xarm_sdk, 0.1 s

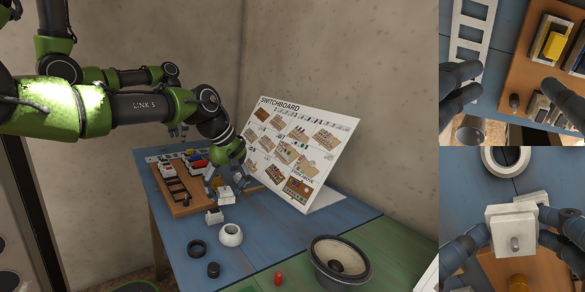R 350 -193 907, -2 -1 -100, -95 31 1, 38, tips 0 -26 144, 12 28 146, -12 28 146. L 381 200 937, 0 0 -100, 11 -99 0, 51, tips 0 35 145, 12 -33 147, -12 -33 147. Base. Camera 73 -599 1226, 49 79 -36, 85 -52 3
right.set_servo_cartesian([350.2, -192.6, 906.5, 179.3, -0.9, -108.0])
right.set_gripper_position(253)
right.move_thumb(0.0, -26.4, 143.9)
right.move_index(11.5, 28.3, 146.2)
right.move_middle(-11.5, 28.2, 146.0)
left.set_servo_cartesian([381.3, 200.0, 936.8, 179.8, 0.2, 6.1])
left.set_gripper_position(343)
left.move_thumb(0.0, 34.8, 145.4)
left.move_index(11.5, -33.3, 146.7)
left.move_middle(-11.5, -33.2, 146.6)
base.move(0.0, 0.0, 0.0)

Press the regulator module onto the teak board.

right.set_servo_cartesian([324.2, -122.7, 912.4, 178.7, -0.4, -103.0])
right.set_gripper_position(156)
right.move_thumb(0.0, 0.4, 133.0)
right.move_index(11.5, 4.0, 138.3)
right.move_middle(-11.5, 4.0, 138.5)
left.set_servo_cartesian([381.4, 200.1, 936.8, 179.8, 0.2, 6.1])
left.set_gripper_position(345)
left.move_thumb(0.0, 35.0, 145.4)
left.move_index(11.5, -32.5, 146.6)
left.move_middle(-11.5, -32.5, 146.5)
base.move(0.2, -0.1, 0.0)
